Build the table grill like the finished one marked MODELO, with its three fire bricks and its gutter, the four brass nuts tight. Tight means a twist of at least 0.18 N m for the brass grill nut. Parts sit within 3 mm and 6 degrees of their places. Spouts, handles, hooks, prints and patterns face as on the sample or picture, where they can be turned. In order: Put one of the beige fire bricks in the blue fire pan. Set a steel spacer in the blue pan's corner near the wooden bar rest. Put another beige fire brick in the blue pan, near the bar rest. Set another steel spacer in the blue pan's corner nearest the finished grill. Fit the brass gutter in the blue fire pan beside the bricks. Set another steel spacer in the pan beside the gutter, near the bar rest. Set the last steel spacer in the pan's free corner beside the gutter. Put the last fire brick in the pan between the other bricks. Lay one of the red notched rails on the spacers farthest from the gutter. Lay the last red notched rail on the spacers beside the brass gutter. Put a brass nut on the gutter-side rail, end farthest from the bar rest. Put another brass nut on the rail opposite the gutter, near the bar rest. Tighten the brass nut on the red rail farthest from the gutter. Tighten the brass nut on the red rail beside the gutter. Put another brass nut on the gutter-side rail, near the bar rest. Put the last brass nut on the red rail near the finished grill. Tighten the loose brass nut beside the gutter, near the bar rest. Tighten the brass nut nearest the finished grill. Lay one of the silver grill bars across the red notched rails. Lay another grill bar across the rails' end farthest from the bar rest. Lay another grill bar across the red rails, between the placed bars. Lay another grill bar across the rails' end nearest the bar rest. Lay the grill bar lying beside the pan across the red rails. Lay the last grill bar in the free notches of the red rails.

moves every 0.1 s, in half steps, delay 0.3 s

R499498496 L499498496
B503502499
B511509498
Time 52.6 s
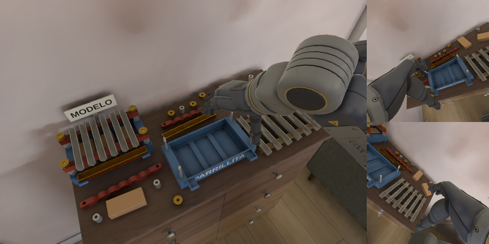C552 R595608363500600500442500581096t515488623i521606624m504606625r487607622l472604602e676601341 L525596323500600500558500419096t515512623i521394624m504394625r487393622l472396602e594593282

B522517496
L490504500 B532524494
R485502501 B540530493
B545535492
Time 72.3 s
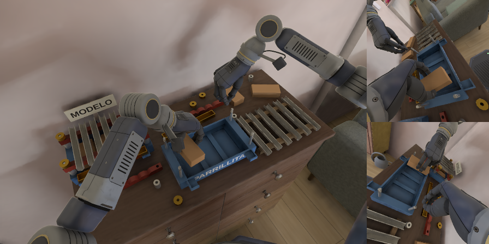C552 R529634376500600500408500461000t515542623i524552625m506551625r490541560l479541554e617613361 L497644339493600496417492445045t516483624i524423625m507423626r490457556l478458551e446606260

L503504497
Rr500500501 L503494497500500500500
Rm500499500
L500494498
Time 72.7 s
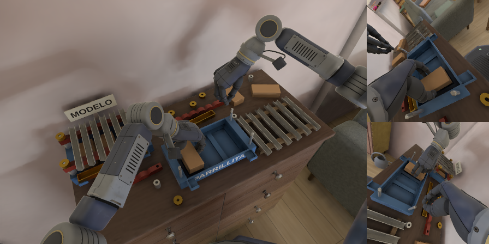C552 R529634376500600500408500461000t515542624i524552625m506551625r490541560l478541554e617613361 L497654339492600496411491455045t516483624i524423625m506423626r490457556l478458551e448610262

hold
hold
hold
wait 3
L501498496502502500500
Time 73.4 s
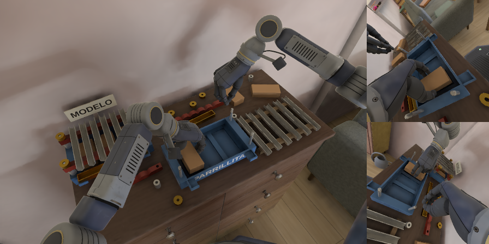C552 R529634376500600500408500461000t515542624i524552625m506551625r490541561l479541554e617613361 L497654339492600496411491455045t516483625i524423625m506423626r490457556l478458551e448610262

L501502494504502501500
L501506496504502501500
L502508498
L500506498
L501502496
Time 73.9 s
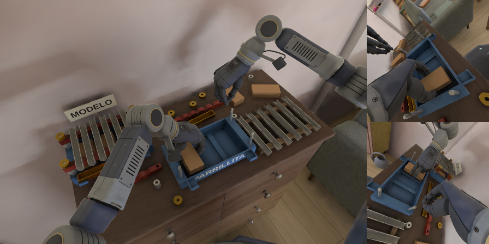C552 R529634376500600500408500461000t515542624i524552625m506551625r490541561l479541554e617613361 L497654339492600497411492456045t516483625i524423625m506423626r490457556l478458551e448611261

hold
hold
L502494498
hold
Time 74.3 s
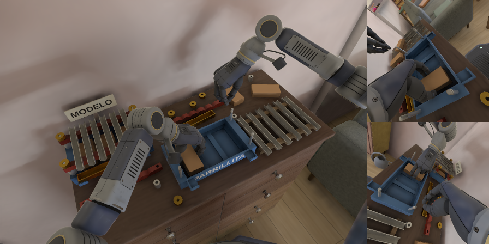C552 R529634376500600500408500461000t515542624i524552625m506551625r490541561l479541554e617613361 L497657339492600498410492456045t516483625i524423625m506423626r490457556l478458551e449612260

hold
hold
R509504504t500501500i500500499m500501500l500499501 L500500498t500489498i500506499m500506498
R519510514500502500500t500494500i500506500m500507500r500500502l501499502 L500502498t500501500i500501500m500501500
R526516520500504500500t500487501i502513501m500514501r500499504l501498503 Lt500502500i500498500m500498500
